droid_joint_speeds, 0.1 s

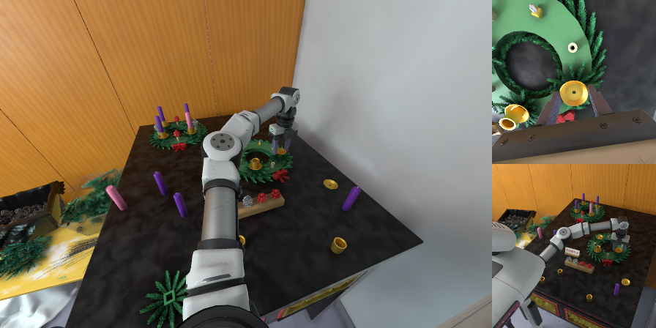R joints 7 106 95 52 74 96 -65, 793 -365 65, 0 0 -100, 11 -99 0, 51. Torso joints 668. Base. Head -18 38. Camera 252 -27 472, 75 -25 -62, -31 -95 0

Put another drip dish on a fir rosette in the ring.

[-0.01, -0.05, 0.02, 0.05, 0.02, -0.06, -0.03, 0.57, 0.000, 0.000, 0.000, 0.00, 0.00, 0.00]
